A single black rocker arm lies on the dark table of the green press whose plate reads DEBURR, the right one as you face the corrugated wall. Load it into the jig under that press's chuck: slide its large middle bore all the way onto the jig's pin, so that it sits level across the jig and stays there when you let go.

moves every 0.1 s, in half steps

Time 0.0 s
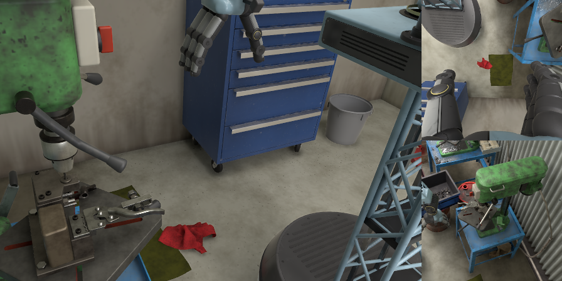C533 R513573451500600500412500453152t500408676i530590678m500590678r470590678e575406456

hold
Ri500503499r500503499
Ri500513494r500513494
Ri500520490r500520490
Ri500528482r500528482
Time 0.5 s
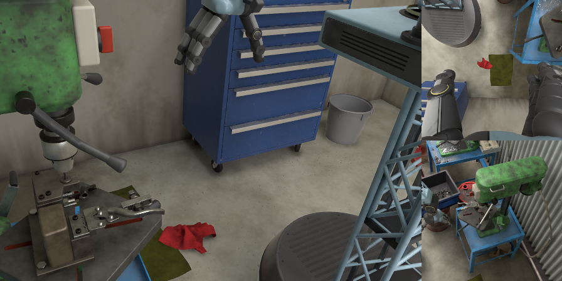C533 R513573451500600500412500453152t500408676i530605671m500590678r470605671e575406456

Ri500522485r500522485
Ri500515489r500515489
Ri500507494r500507494
hold
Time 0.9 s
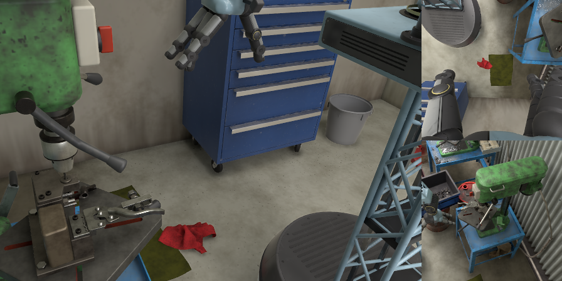C533 R513573451500600500412500453152t500407676i530623658m500590678r470623658e575406456

hold
R500500500500518500500t500504500m500497500
R500500500500544500500t500507500m500493500
R500500500500572500500t500510500m500490500
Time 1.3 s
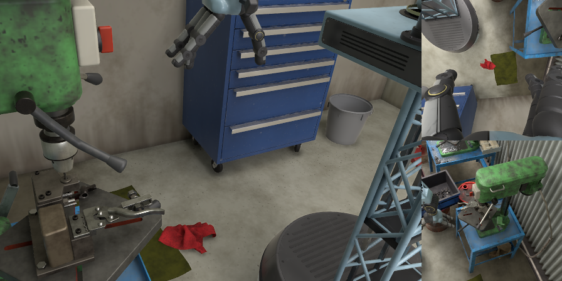C533 R513573451500600500404500473149t500413676i530621661m500585679r470621660e575406455

R502500499500590500500t500511500m500490500
R502498499500600500500t500510499m500490499
R500498500500602500500t500508499m500490499
R500500500500598500500t500506499m500489499
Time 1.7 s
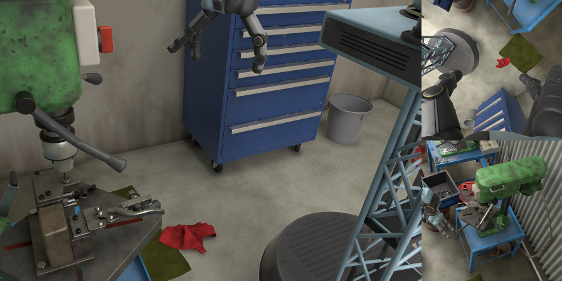C533 R513573451501600500410501544124t500424676i530621661m500571678r470621661e575406449

R500500500500586500500t500506500m500489500e501504461
R500500500500576500500t500507500m500489500
R502500499501570502500t500508500m500489500e501502483
R501500502502570499500t500508500m500489500e502500499
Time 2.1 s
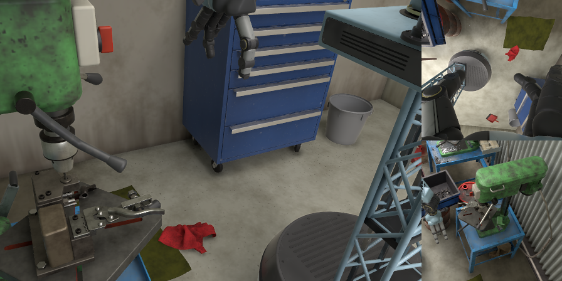C533 R513573451500600500448500586104t500431676i530621661m500558678r470621661e576407443

R501500502500572500500t500509500m500489500e499500503
R494506499500558504500t500509500m500488500e498502501
R485516495503530512500t500509500m500488500
R472530494506508520500t500509500m500488500
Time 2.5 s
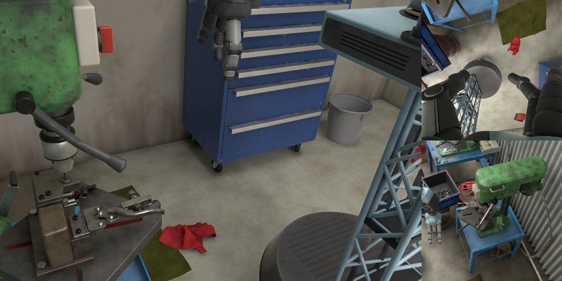C533 R511574451497600501480499598084t500439676i530621661m500546678r470621661e575407442

R459542491509498530500t500509500m500488500
R450550489511498536500t500509500m500488500
R448554486513496539500t500509500m500489500
R451552486514496541500t500510500m500496500
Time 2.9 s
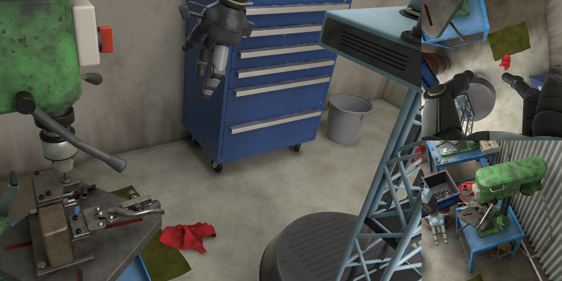C533 R500586449471595509480485597057t500450676i530621661m500531678r470621661e568413436

R450550485516494540500t500512500m500496500
R451550486516494540500t500512500
R450552485516492540500t500512500
R450552485516492540500t500504500
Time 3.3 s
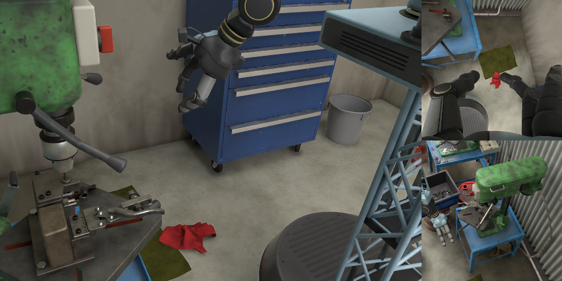C533 R489596446446582516483470594042t500463676i530621661m500529678r470621661e555425424

R450550482513492539500t500505499i500503498m500491498r500503498
R448550481510492541500t500502500i500504496m500500501r500504496
R447552480505490542500t500505500m500501501e416610476
R445552478499490539500t500506499i500501499m500496499r500501499e410610508
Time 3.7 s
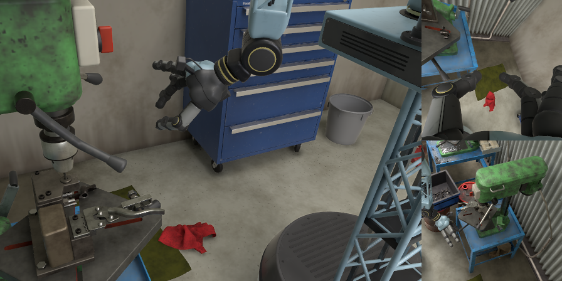C533 R477606441425564517487461591037t500467676i530624657m500527678r470624657e541445413

R444548476488488536500t500503500i500501499m500502500r500501499e412604537
R448542471479484530500t500502500e423592550
R452534469472482523500
R456526469468478513500
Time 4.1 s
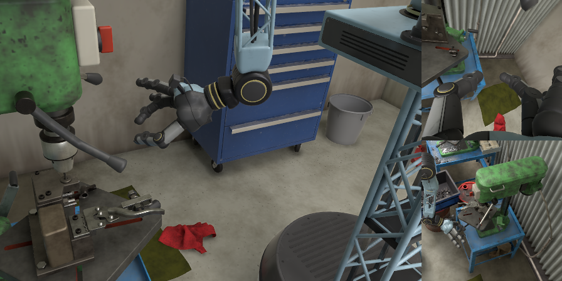C533 R467613436414551503486471594035t500469676i530624657m500528678r470624657e525463421

R463520469469474503500
R468516468472470497500
R467512467474466493500e479510571
R467512464480462491500
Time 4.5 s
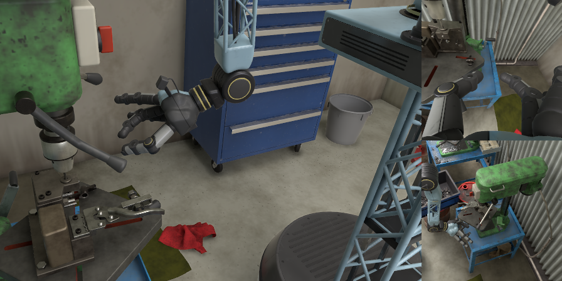C533 R460617428416549476467491594035t500469676i530624657m500528678r470624657e519468435

R466512462487460491500
R464514459493460493500
R461518454498458494500e488518526
R460520452503462498500e489522509
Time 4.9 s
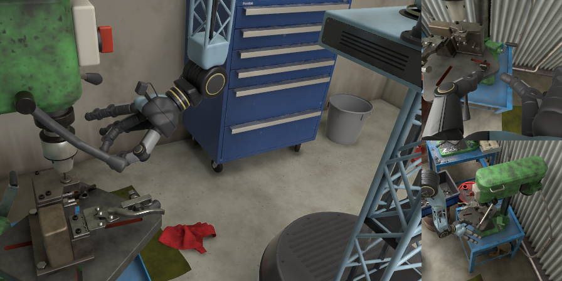C533 R452621417431552449439498580035t500469676i530624657m500528678r470624657e516470444

R461520454507468500500e491526497
R466518462506476501500e492520495
R477514472503484501500e494518494
R485508484501492502500
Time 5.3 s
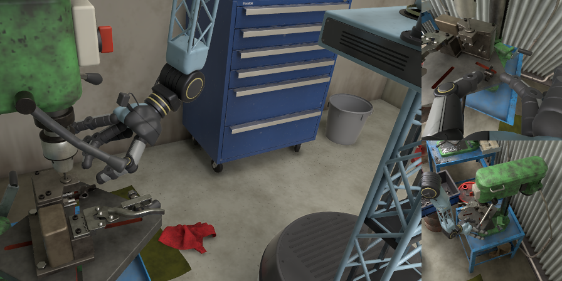C533 R446625409439553440428496569035t500469676i530624657m500528678r470624657e514475443

R492504491
R496502493
R498502497
hold
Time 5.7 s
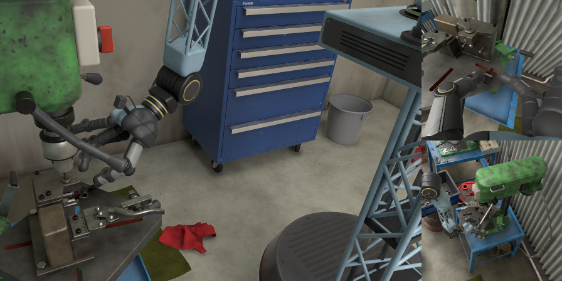C533 R445625408439553440428495569035t500469676i530624657m500528678r470624657e514476442

hold
hold
R500504493505504504500
R500512488511508510500
R500520486512508511500
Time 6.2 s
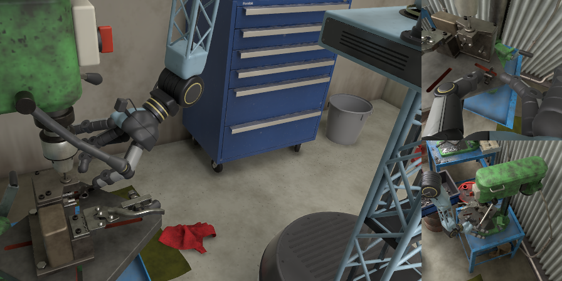C533 R445626407437553442429492570035t500469676i530624657m500528678r470624657e514477439

R499524491508508509500
R498522501504506507500
R497518509
R493510519500498500500
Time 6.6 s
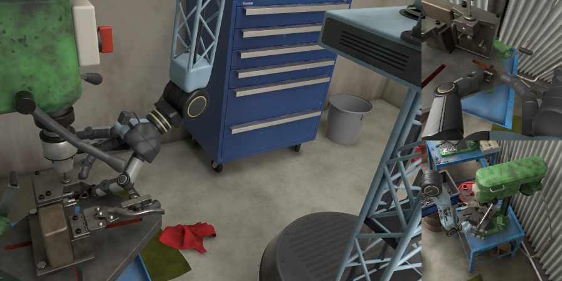C533 R444631406432552448433484573035t500469676i530624657m500528678r470624657e513482435

R491502523500494500500e495506515
R491500523500492500500
R491500520500492500500
R488498522500492500500
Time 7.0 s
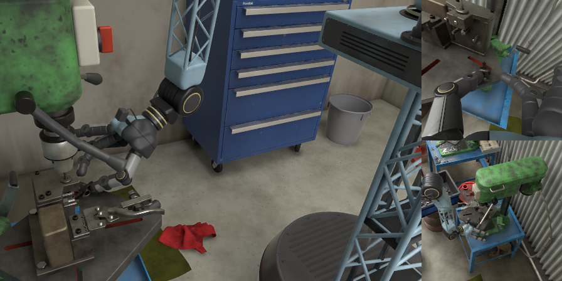C533 R442632411435552445429484569035t500469676i530624657m500528678r470624657e512483439

R485498521500490500500
R483500518500490500500
R482500516500490500500
R481500515500492500500
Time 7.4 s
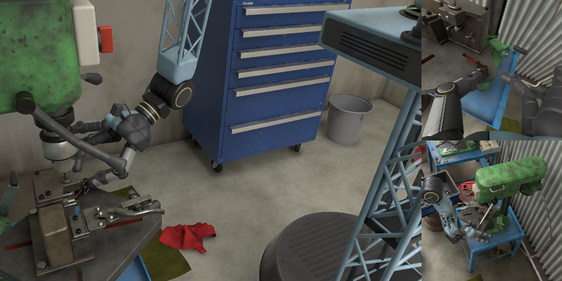C533 R439632414439552440425484564035t500469676i530624657m500528678r470624657e511485444

R480498513500492500500
R484498508500492500500
R489496505e498504501
R499494503500498500500
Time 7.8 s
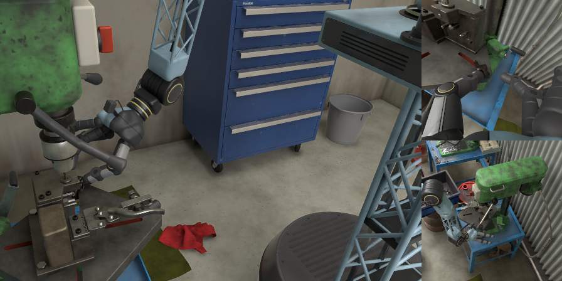C533 R435632416442552437422484560035t500469676i530624657m500528678r470624657e510486446

R506488498500500500500
R512484497499508498500
R516482492496518498500
R516486488496526498500
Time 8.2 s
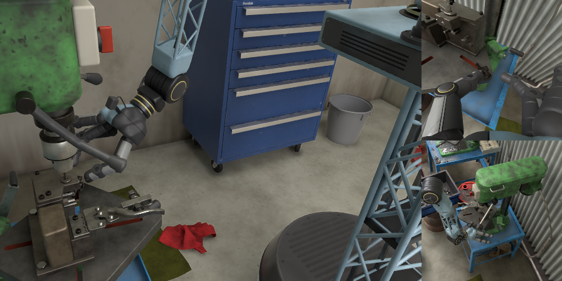C533 R437629416439552440425486565035t500469676i530624657m500528678r470624657e512482445

R515492486496532498500e512480464
R514496484495536496500e512484456
R514498484495538496500e513486454
R514496484495538496500e515484453
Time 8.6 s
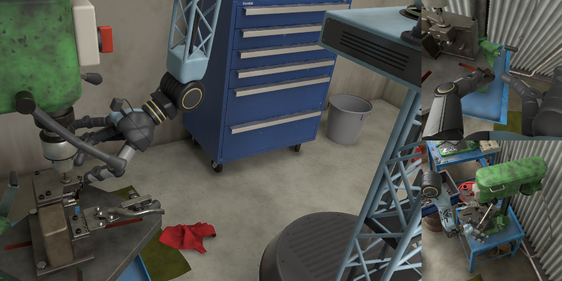C533 R440628413427552455443490582035t500469676i530624657m500528678r470624657e514479437

R514496484495536496500e515488453
R510496486496528498500
R506498491499520498500
R504500495499512498500
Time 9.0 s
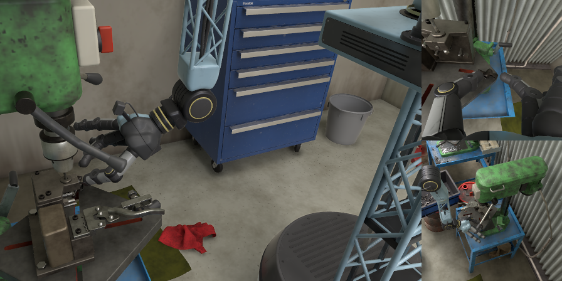C533 R442627411420553470461494592035t500469676i530624657m500528678r470624657e517476430

R502498496500508500500
R502498499500504500500
R502498499500502500500
hold
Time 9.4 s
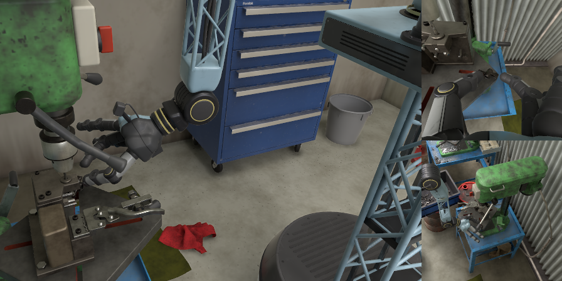C533 R442627410420553472464494593035t500469676i530624657m500528678r470624657e517476428

R500500500
hold
hold
R497500495500502500500t500498500m500502500
R495502489497504499500t500495500m500505500
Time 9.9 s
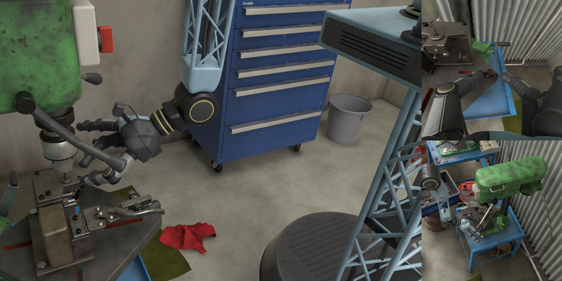C533 R442627410419553473465494594037t500469676i530624657m500529678r470624657e517476428

R493504481497504499500m500505500
R491506479496506498500
R489504476494508499500
R489504476492508498500t500498500m500501500e502508484
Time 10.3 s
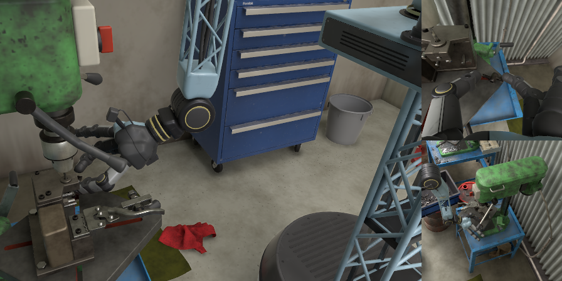C533 R440628405419553475470498595045t500465676i530624657m500533678r470624657e517478426

R492508484485510495500t500495500m500505500e497508502
R495512492477512494500
R497512499477512494500
R499508503483510496500t500499500m500501500
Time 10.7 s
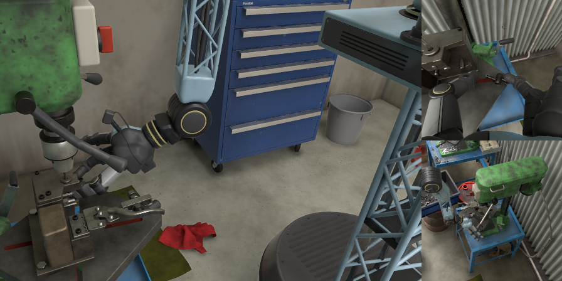C533 R438631404419553475478513597054t500461676i530624657m500538678r470624657e515480430

R501504502494512499500t500496500m500503500
R497504507502518499500t500494500m500506500
R494504506504522500500m500507500
R494502509506522501500m500507500
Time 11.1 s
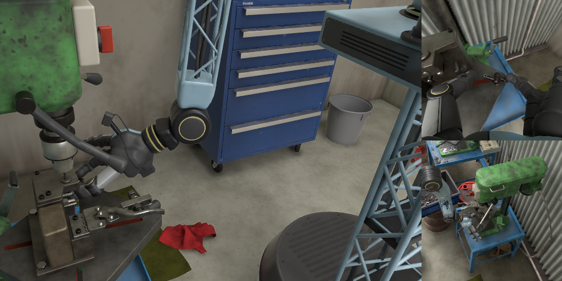C533 R438631405417553484489513599062t500457676i530624657m500542678r470624657e516481427

R494500506504518502500
R496498505503512501500m500501500
R498500501m500498500
Re505500485
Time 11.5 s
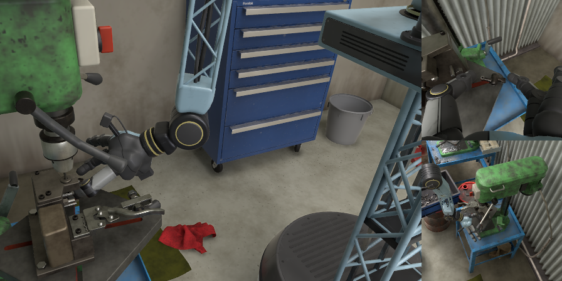C533 R437632406416553492498511599066t500455676i530624657m500545678r470624657e517482423

hold
R500498500
hold
hold
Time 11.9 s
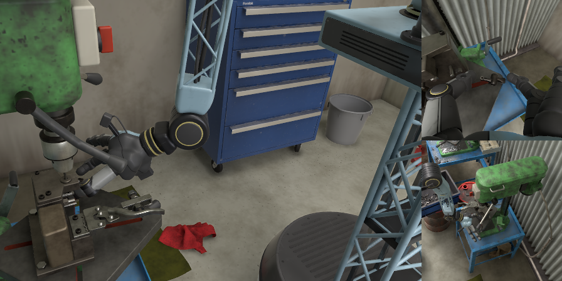C533 R437632406416553492498511599065t500455676i530624657m500544678r470624657e518482421

R501504502494502499500
R501508502489502498500
R500510504487502494500
R499508506487500494500
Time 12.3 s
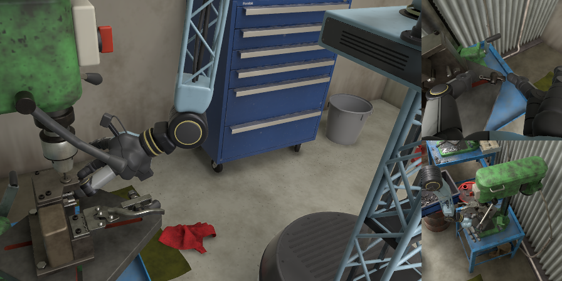C533 R437633406417555490500518598065t500455676i530624657m500544678r470624657e516482425

R500504504
hold
R502500499
Rt500502500m500498500
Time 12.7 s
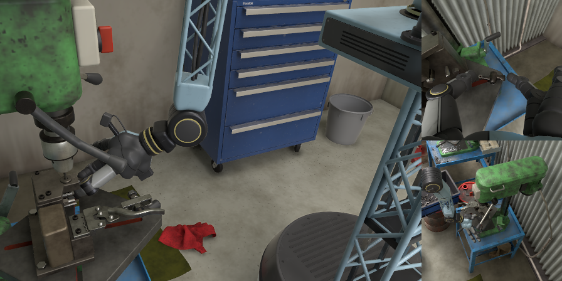C533 R437634407417555488500521598065t500455676i530624657m500544678r470624657e515482428

Rt500505500m500495500
hold
Rt500505500m500495500
Rt500505500m500495500
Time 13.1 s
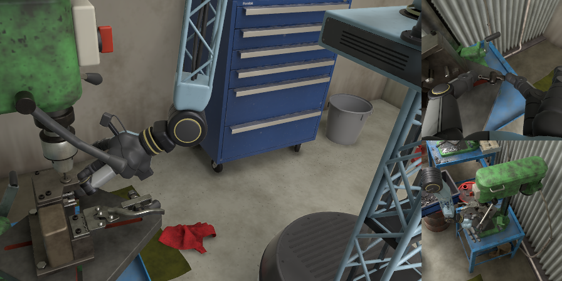C533 R437634407417555488500521598058t500459676i530624657m500540678r470624657e515482428

Rt500503499i500499501m500495499r500499501
Rt500507499i500495505m500488498r500495505
Rt500511498i500493506m500482496r500493506
Ri500493506m500481496r500493506
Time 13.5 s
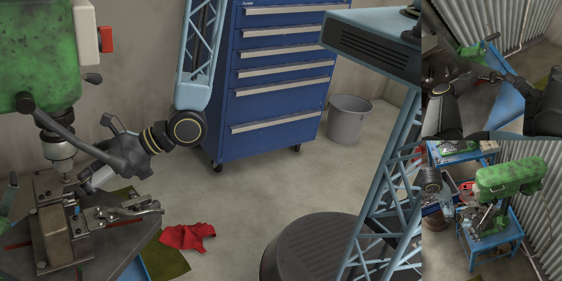C533 R437634407417555488500521598055t500460676i530619662m500538678r470619662e515482428

Rt500513497i500492506m500481495r500492506
Ri500492506r500492506
Ri500492506r500492506
Ri500492505r500492505
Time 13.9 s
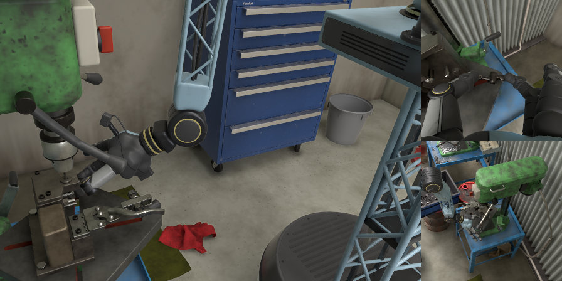C533 R437634407417555488500521598054t500461676i530612667m500538678r470612667e515482428

Ri500492505r500492505
R504490500500496500500
R510480501503490501500i500493504r500493504
R515470497508482502500
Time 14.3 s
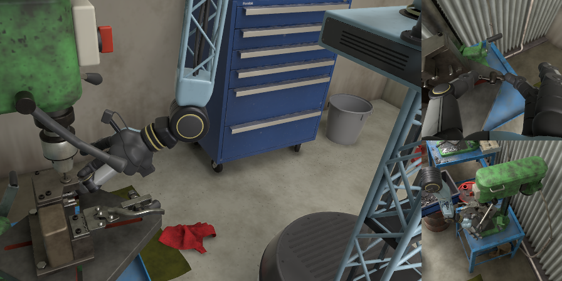C533 R438632407418555486496520598054t500461676i530604672m500538678r470604672e515480429

R520466490511474502500
R522468479514470503500i500497501r500497501
R523470473514468503500e513470494
R524476468514466503500i500497501r500498501e513472491
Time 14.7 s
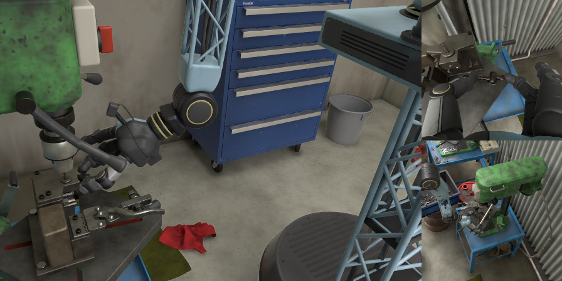C533 R443625402421555473473509596054t500461676i530598675m500538678r470598675e518474429

R524476468514466503500i500496501r500496501
R523478466514466503500
R519478464514470503500
R513484461510476501500
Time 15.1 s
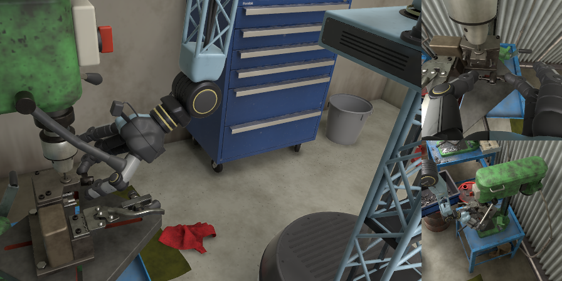C533 R447621395427557462454499589054t500461676i530594676m500538678r470594676e520468428

R508492461506484501500
R502496470503490501500e506498484
R500498478
R500496486500496500500
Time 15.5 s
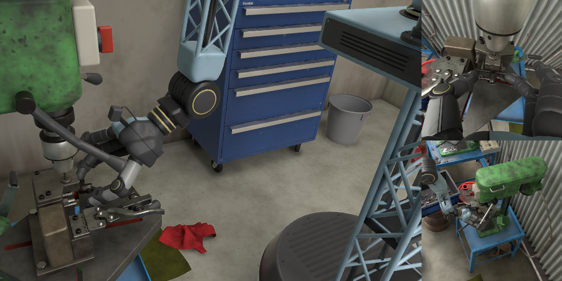C533 R448620388430558458446497584054t500461676i530594676m500538678r470594676e522467425

R500498493
hold
R501500497
hold
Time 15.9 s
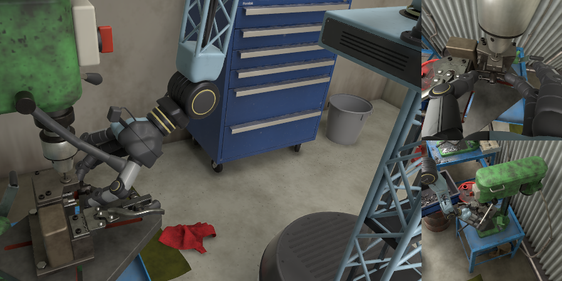C533 R448620387431557457445497584054t500461676i530594676m500538678r470594676e522467426

hold
hold
R500498500503500501500
R499498498
R497498495503502501500
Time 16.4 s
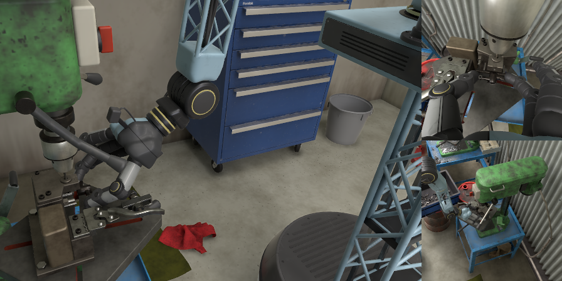C533 R448620387430558458445495584054t500461676i530594676m500538678r470594676e522467425

R494498494
R493498493502502499500
R491498494502500499500
R492498495
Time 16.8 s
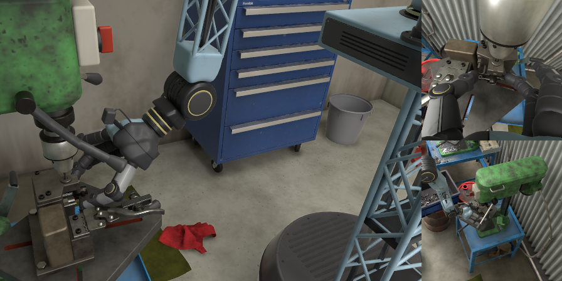C533 R446620386430559459446495584054t500461676i530594676m500538678r470594676e523467423

R492500495
R491500494
R490498495
R492498495
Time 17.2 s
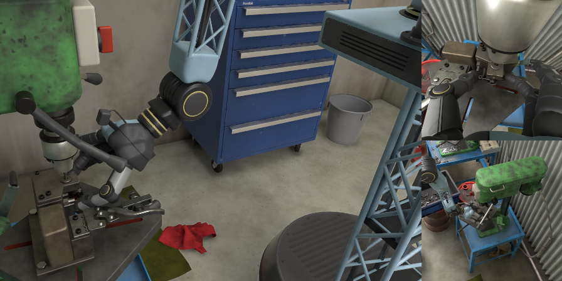C533 R444620385430559459446495584054t500461675i530594676m500539678r470594676e522467423

R495498496
hold
R499498498
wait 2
R498498501t500506499m500490498
R499498503t500499500m500499500
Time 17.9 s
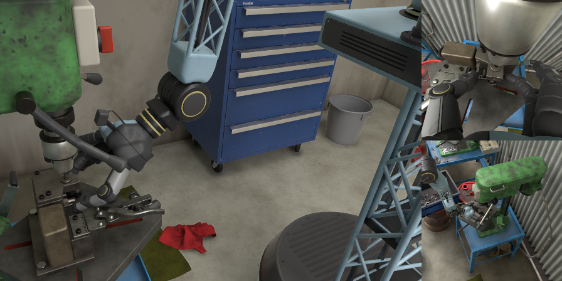C533 R444620384430559459446494584055t500461675i530594676m500539678r470594676e522468423

R504498507m500501500
R508498509
R515500512t500500499m500501500
R520500516t500499500i500502499m500501500r500502499e502498496
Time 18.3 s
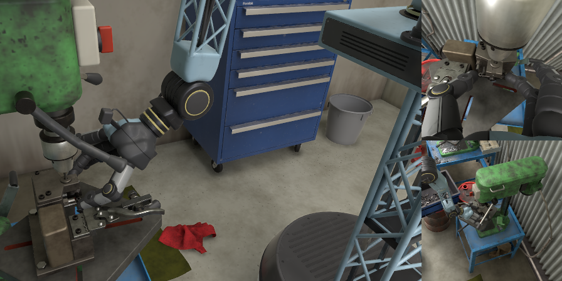C533 R445620385430559459446494584058t500459676i530594676m500540678r470594676e522467424

R519500521498498501500t500498500m500503500e497500507
R515502526495496503500t500497500i500507497m500502500r500507497
R501506535488492508500i500517491r500517491
R488506536483488511500i500520488r500520488
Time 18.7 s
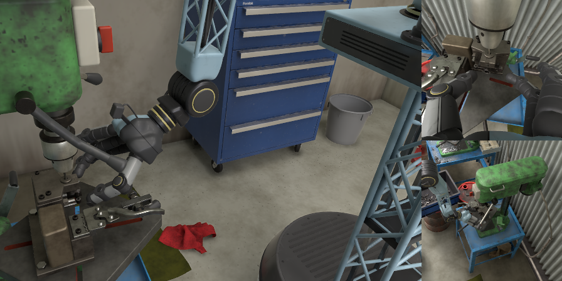C533 R448620391430555455444496583062t500457675i530602673m500542678r470602673e520469429

R482504531485488510500i500516490r500516490
R482504521488490508500i500512491r500512491
R487502509i500509493r500509493
R487500501i500507494r500507494
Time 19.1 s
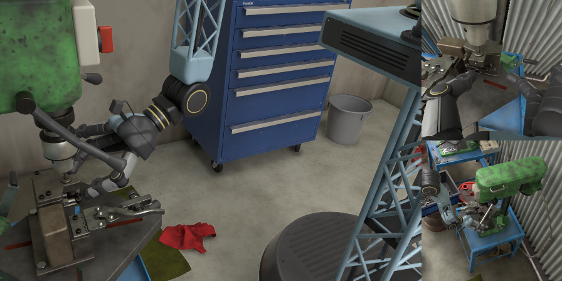C533 R443621395430547446439500579063t500456675i530621660m500542678r470621660e515475439

R490498495e500504493
R490498492
R488500493
R488498496t500500501
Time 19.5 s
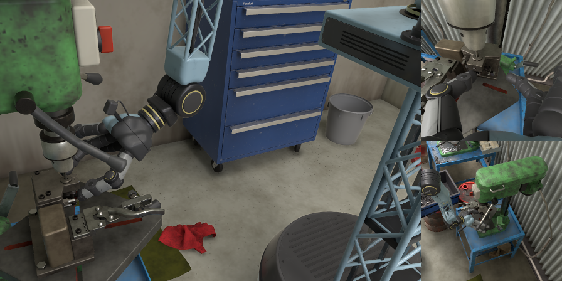C533 R441621394431547446438500579063t500456675i530624657m500542678r470624657e515475438

R491500497
hold
R495500496
hold
hold
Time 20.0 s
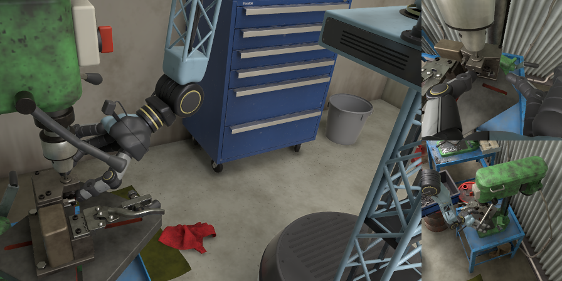C533 R441621394431547445438500578063t500456676i530624657m500542678r470624657e515475439

hold
R500498500
R506498506t500498500m500502500
R515500509498502501500t500494500m500505500
R525502513498500504500t500493500m500506500
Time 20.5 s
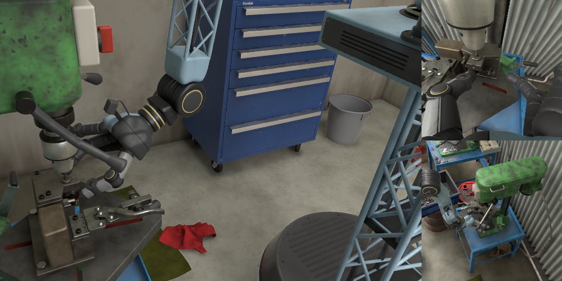C533 R441621394431547445438500578064t500455676i530624657m500543678r470624657e515475439

R537502521494498506500t500495500e495510508
R548504526494496509500
R554506529492494510500
R552506529490492511500
